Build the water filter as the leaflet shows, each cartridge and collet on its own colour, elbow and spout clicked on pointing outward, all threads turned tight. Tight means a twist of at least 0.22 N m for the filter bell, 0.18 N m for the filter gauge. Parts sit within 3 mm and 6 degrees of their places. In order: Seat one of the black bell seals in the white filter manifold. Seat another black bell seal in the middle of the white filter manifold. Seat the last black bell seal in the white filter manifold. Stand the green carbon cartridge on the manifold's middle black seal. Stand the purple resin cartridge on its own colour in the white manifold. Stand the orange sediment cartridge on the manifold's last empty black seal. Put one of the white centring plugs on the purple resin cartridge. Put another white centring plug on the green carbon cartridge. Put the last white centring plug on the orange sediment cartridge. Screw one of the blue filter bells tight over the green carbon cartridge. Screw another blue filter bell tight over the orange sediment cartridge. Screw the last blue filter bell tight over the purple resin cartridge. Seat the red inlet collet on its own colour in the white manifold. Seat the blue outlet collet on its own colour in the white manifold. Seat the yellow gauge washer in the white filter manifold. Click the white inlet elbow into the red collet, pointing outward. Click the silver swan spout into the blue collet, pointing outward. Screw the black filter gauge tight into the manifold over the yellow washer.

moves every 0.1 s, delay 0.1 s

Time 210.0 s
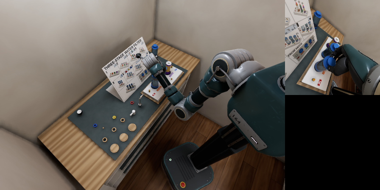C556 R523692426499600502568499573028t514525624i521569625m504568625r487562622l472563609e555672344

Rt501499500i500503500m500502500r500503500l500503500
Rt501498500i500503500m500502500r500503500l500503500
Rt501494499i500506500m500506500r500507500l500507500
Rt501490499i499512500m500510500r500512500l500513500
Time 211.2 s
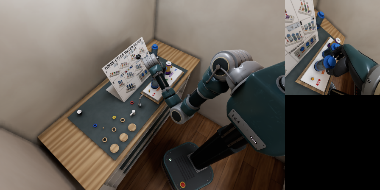C556 R523692426500600500547500588048t515516625i521579625m504579625r487578622l472580609e556673338

R500500500500442501500
R501500499500442501500
R501500499500442501500
R501499500500441501500
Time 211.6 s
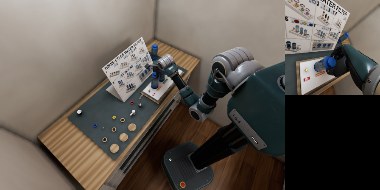C556 R523693426501600500469500595046t515516625i521577625m504578625r487578622l472580609e582675344

R501499500500441501500
R501499500499442501500
R500499499499442501500e530471557
R499499499499442501500
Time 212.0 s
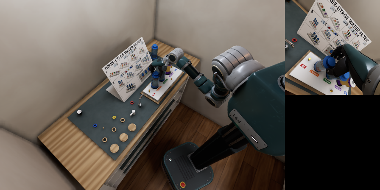C556 R524693426501600501410500544046t515516625i521577625m504578625r487578622l472580609e604667363

R499499499500442501500i500501500e501472554
R499499499500442501500
R499499498500441501500
R499499498500441500500
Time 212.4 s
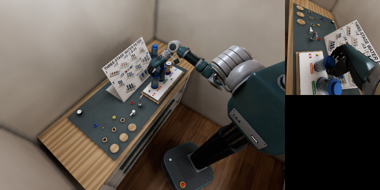C556 R524693426500600501406500467046t515516625i521577625m504578625r487578622l472580609e607656384

R499499499500442500500
R499499499500442500500
R499499499500442500500e465462542
R500499499500442500500e465458539
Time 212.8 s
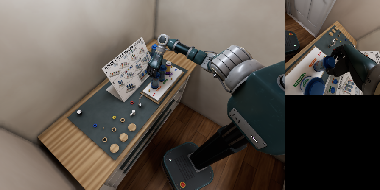C556 R523693426500600500458500409047t515516625i521578625m504578625r487578622l472580609e596645402

R501499499500443500500t500506499i500495500m500495500r500494500l500496500e464459533
R500499498500443500500t500512499i500489500m500489500r500489500l500490500e464463525
R500499498501454500500t500512500i500489500m500488500r500488500l500489500e471467520
R500500499501475500500t500510500i500492500m500502500r500488500l500489500
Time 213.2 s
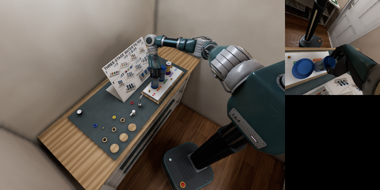C556 R523693426500600500536500407038t515521624i521573625m504575625r487573622l472576610e583629415

Rt500505499i500498499m501498499r500499500l500498500
Rt500505498m501497498
Rt501509498i500493499m500493499r500501500l500499500
R501501499500501500500t501509498i500491499r500498500
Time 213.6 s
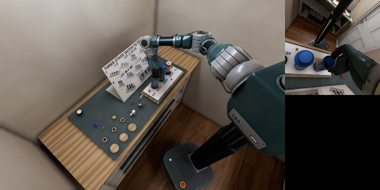C556 R523692426500600500556500417032t515524624i521571625m504572625r487566622l472568610e579624418

Rt501510498m500496500
R501501499500504500500t501512498i500490498
R501500499500522500500t502513497m500497499
R501500499500542501500t502515497i500489498l500499500
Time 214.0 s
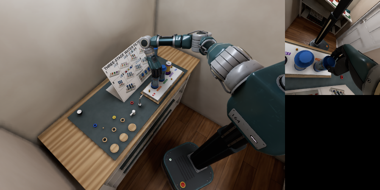C556 R523692426501600500555499416029t515524624i521570626m504568625r487564622l472566610e579624418

R502500499500554501500t503516496i499488497m500496499r500499500e534520486
R502500499500557500500
R502500499500557499500t504518495i499487497m501496499
R501500499500557500500t505519495m501495499
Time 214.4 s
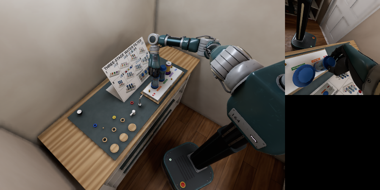C556 R524692426500600500495500400028t513525624i521570626m504568625r487563622l472565610e591631413

R501500499500557500500t506521494i499486496
R502500499500558500500
R501501499500558500500t506523494i499485496m500494498
R501501499500557500500
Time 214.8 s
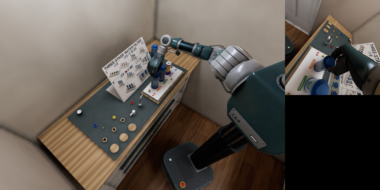C556 R524692426501600500427500432028t514526624i521570626m504568625r487563622l472565610e608639402

R501501498500557500500t506524492i499483495
R501501498500557500500
R500501498500557500500t506526491i499481494m500493497e506530457
R500501498500557500500
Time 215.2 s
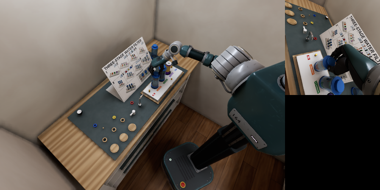C556 R524693426500600500400500502027t515526624i521571626m504568625r487563622l472565610e619645388

R499501498500557500500t505527490i500479494e474546450
R499501498500557499500t504528490m501493498
R499502499500558499500t504530489i500479494m501493498
R499502499500558499500
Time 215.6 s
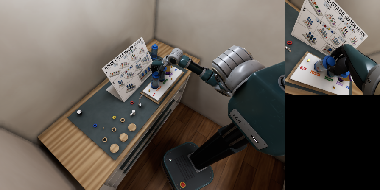C556 R524692426500600500429500570027t516526624i521570626m504567624r487563622l472565610e612662369

R499502499500557499500t505532487i498478493m500492497
R499502499500557499500t506533487i498478493
R499502499500557499500t507534486e432512483
R500502499499558499500t507535485i499477492m501492497
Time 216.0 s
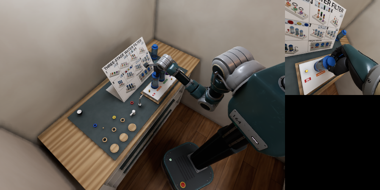C556 R524692426500600500498500600027t515526624i521570625m503567624r487563622l472565610e589673356

R500503500499557500500t507536485m501491497
R500502500499557500500t505529490i500482495m501493498e428493493
R500502500500557500500t502510498i500494499m500498499e416484486
R500502500499554499500t501500500i500501500m500501500r500501500l500501500e410475482
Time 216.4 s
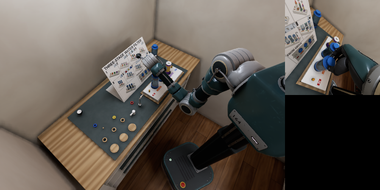C556 R524692426499600500568500573027t514526624i520569625m503566625r487563622l472565610e562673352

R500503498499536499500t502499500i500502500m500502500r500502500l500502500e436478488
Rt502499500i500503500m500502500r500503500l500503500
Rt501498500i500503501m500501500r500503500l500503500
Rt501493500i499506501m500505500r500507500l500507500
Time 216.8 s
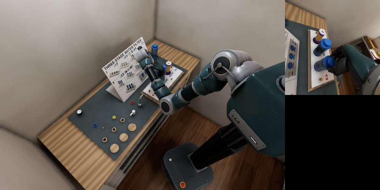C556 R523692426500600500595499531031t514524624i521571625m503570625r487565622l472567610e538666347

Rt501490499i500512500m500510500r500512500l500513500
Rt501493500i500513500m501508500r500511500l501511500
Rt500497500i500514500m501503500
R503502499t500501500
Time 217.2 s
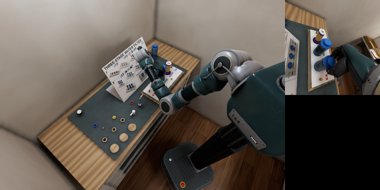C556 R523693426501600500595499531048t515515624i521580625m504577624r487577622l472580610e538666347

R503501499500489501500t500501500i500498500m500500501e504502492
R502501500500468501500t500501500i500493500
R502501499500451501500i500492500m500502502
R503501499500444501500m501502502
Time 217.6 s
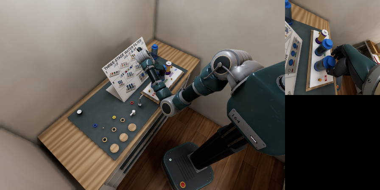C556 R523693426500600500588500547048t515516624i521582625m504576624r487578622l473580610e541668344

R503501499500442501500
R502501500501442501500m501504502e565513499
R501502500501442501500
R502501500500443501500
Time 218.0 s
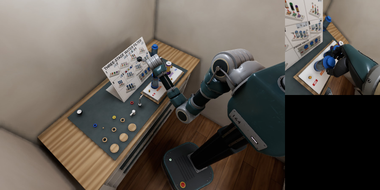C556 R524692426501600500530500595045t515516624i521577625m504575625r487578622l473580610e564674340

R502501499500443501500m500506501
R501501499500442501500
R501501499500442502500
R501501500500443502500m500506502
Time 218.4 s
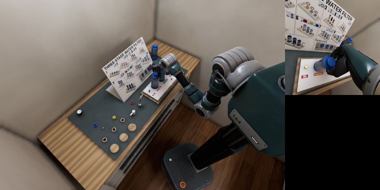C556 R524693426501600500454500589045t515516624i521577625m504576625r487578622l473580610e589674349

R501499499500443502500m500499500
R501498498500443501500m500497499
R501498498500443501500i501500500e519468555
R500499499500443501500
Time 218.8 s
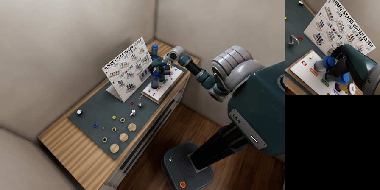C556 R524693426501600500405501530047t515516624i521577625m504579626r487578622l473580610e608663369

R499499499499442501500e490474551
R499499499500442501500
R499499499500443501500m500498500
R500499498500443501500m500499500
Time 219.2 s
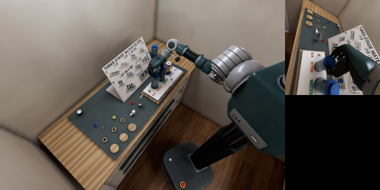C556 R524693426501600500412501453047t515516624i521578625m504578625r487578622l473580610e607652389

R500499498500443500500
R499499499500443500500
R499499499501443500500e463462538
R499500499501443501500e465460534
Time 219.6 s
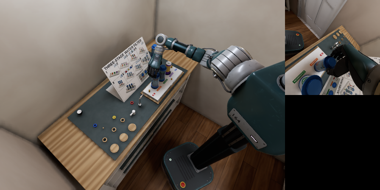C556 R524693426500600500471500404046t515516624i521578625m504577625r487578622l473580610e594642405

R501500498500444500500
R500499499500444500500e465466521
R499499499500443500500t500505500i500495500r500494500l500497500e468464518
R500499499500443501500t500511500i500489500r500488500l500491500
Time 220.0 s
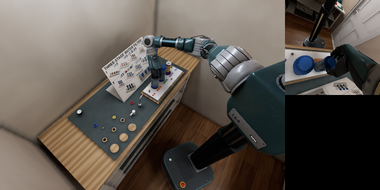C556 R524693426500600500547500412046t515516624i521578625m504577625r487578622l473580610e581628416

R500500498500455500500t500512500i500488500r500487500l500490500
R501500498500476500500t500511500i500497500r500487500l500490499
Rt500506499i499495499m500498500r500501500l500498499
Rt500506498
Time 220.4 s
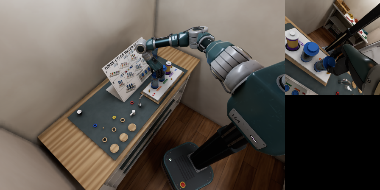C556 R524693426500600500589500454037t515523625i522573626m504577625r487565622l473570609e574619420

R501501499l500503500
hold
hold
R500501498500524501500
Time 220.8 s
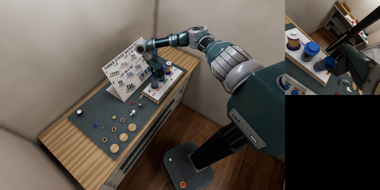C556 R524693426501600500589499455036t515523624i521573626m504576625r487569622l473571609e574619420

R500501498500546501500e514517493
R501502498500560500500
R501502499500561500500
R500502499500561500500
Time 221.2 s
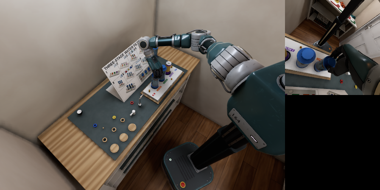C556 R524693426501600500558500418036t514523624i521573626m504575625r487569622l473571609e579624418

R500502499500561501500e539523482
R500502499500562500500
R500502499500562500500
R500502499500561500500
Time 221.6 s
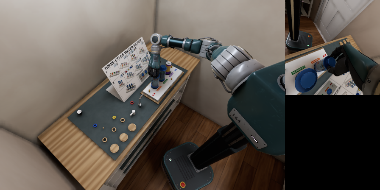C556 R524693426501600500480500402035t514524624i521573626m504575625r487569622l473571609e594632411

R500502500500561500500
R501502500500562500500
R501502500500562500500
R501502500500561500500
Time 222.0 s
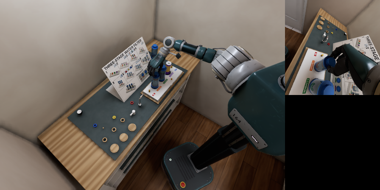C556 R524693426501600500414500448035t515524624i521573626m504575625r487569622l473571609e611641398

R500502500500561500500e517525458
R500502500500561499500e502536453
R500502499500561499500
R501503500500562499500
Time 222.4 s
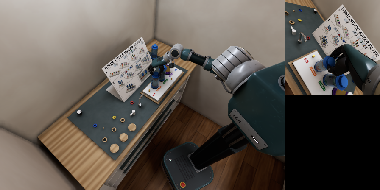C556 R524693426500600499404500527035t515524624i521574626m504575625r487569622l473571609e619650382

R501503500500562499500e453546448
R501503500500562499500
R501503499500562499500
R501503499499561499500
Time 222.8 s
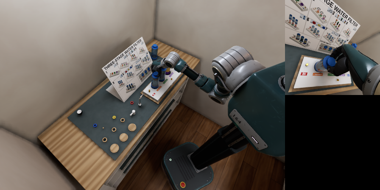C556 R524693426499600500454500589035t516523624i521573626m504575625r487569622l473571609e603668362

R501503499499561499500e429515481
R501504499499561499500
R502504498499562499500
R502503498499562499500e423492493
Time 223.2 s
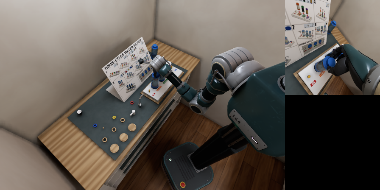C556 R523693426499600501544499590035t514523624i521572626m504574625r487569622l473571609e569674352

R501503499499561499500e412482487
R501503498499561500500e402469485
R501503497499561500500e400454491
R501503497499561500500e409442506
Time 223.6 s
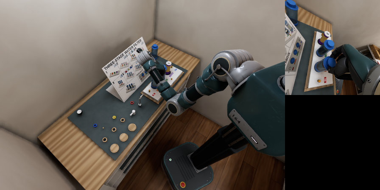C556 R524693427500600501592500538036t513522624i521572626m504575625r487569622l473571609e543668348

R500503497498560500500e421433521
R500503497499560500500e436428535
R500503497499558500500e453428544
R499503497499547500500e472440541
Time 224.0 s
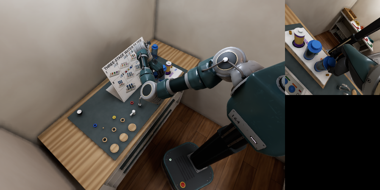C556 R524693427501600501591500458036t514523624i521573626m504576625r487569622l473571609e511644354

R499503497499535501500e485454534
R499503496500528501500e492463528
R499503496500527500500e496467526
R499503497500526500500e501477525
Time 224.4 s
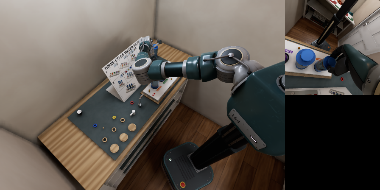C556 R524693427500600500553500415035t515524624i521573626m504575625r487569622l473571609e502620370

R499503497499526501500
R499503497500526501500t501506499i500494499m500498500r500499500l500499500
R499503497500525501500
R499503497500516500500
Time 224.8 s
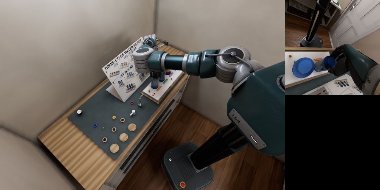C556 R524693427500600500524500403035t515524624i521573626m504575625r487569622l473571609e503616375

R499503497499507501500
hold
R499503497
Rt500507499i499493499l500499500
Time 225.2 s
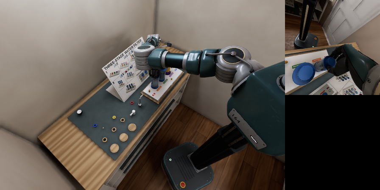C556 R524693426500600500510500401035t515524624i522573626m504573625r487568622l473570609e504615377

R501499499500500500500
hold
hold
Rt501508499i500494499m500498500r500499500l500499500
Rt501509499i500493499
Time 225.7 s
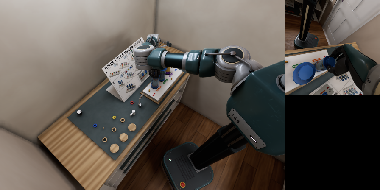C556 R524693427500600500510500401032t515525624i521571626m504573625r487568622l473569609e504615377

R501500498t501507499i500495499m500499500
R500502497t500502500i500499500m500501500
R499503497t500499500i500501500m500502500r500502500l500501500
R499504497t500499500i500502500m500503500r500503500l500503500
R499504498500496500500t500498499i500504500m500504500r500504500l500504500
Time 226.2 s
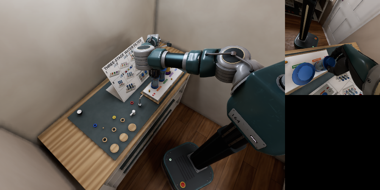C556 R524693426500600500510500401033t515523624i521570626m504573625r487568622l473569609e504615377

R500504498500479501500t500497500i500505500m500504500r500503500l500504500
R500503498500462501500t499494500i500509500m500504500r500507500l500507500
R501503498500452500500t499493500i500509500m500502500r500508500l500507500
R501503498500450500500t499496500i500510501m499500500r500506500l500506500e494518466
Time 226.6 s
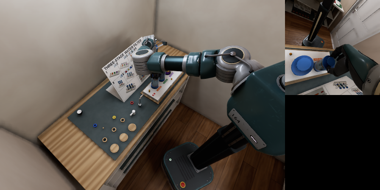C556 R523693426500600500542500409040t515519624i521572624m504578625r487574622l472576609e503618372

R503503499500449500500t500498500i500510501m500499500
R503503499501449501500t500505500i501502501m500497500r500495500l500495500
R503503499501449501500t500511500i501494501m500492500r500489500l500489500e497517455
R503503499500454501500t500512500i501491501m500488500r500487500l500488500
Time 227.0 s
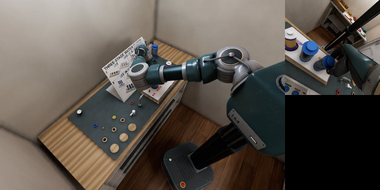C556 R523693426500600500590500457041t515518624i520573624m504576625r487576622l472577609e500625357

R501503500500470501500t500511500i501491501m500495500r500487500l500488500
Rt500495500i500506500m500503499r500509499l500509500
R499505501t500493499i500509499m500506498r500511499l500513500
R500505501500495501500t501491499i500510499m500506499r500513499
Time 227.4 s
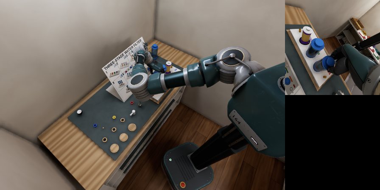C556 R524693426500600500599500489036t514521625i521571625m504574625r487569622l472571610e500628346

R501504500500478501500t500496499i501510500
R502504499500461501500i501509501m500501501
R502503498500452501500t500501500i501510501e508513458
R503504499500450501500m500499501
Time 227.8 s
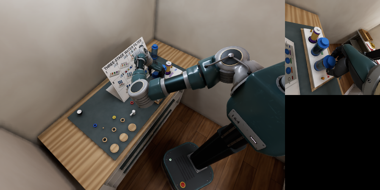C556 R523693426501600500597499524046t515515624i520575624m504579625r487577621l472580609e501631338

R502504500500449501500i501510502
R502504501500449501500t500504501i501503502m500499500r500497500l500496500
R502504501500450501500t500509500i501495501m500500499r500491500l500491500
R502504501500454500500t500512500i501490501r500488500l500488500
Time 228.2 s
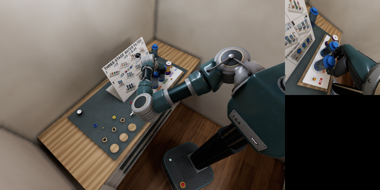C556 R524693426500600500560500580044t515517624i520574625m504579626r487576621l472578609e505635324

R501504500500470500500t500512500i501490501r500488500l500488500
Rt500502500i500489500r500489500l501489500
Rt501508498i500496499m500498500r500503500l501503500
Rt502509497
